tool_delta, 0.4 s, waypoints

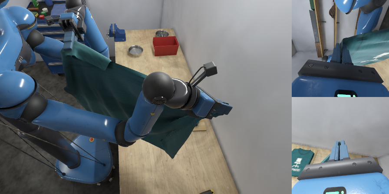R 236 394 249, 90 44 5, 25 -42 -87, 6. L -256 371 468, 7 20 -98, 10 97 21, 8. Base. Camera 1991, 2 81 58, 100 -3 0

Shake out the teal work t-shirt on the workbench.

R452472522503495500499 L500500500500500500498 B500500500
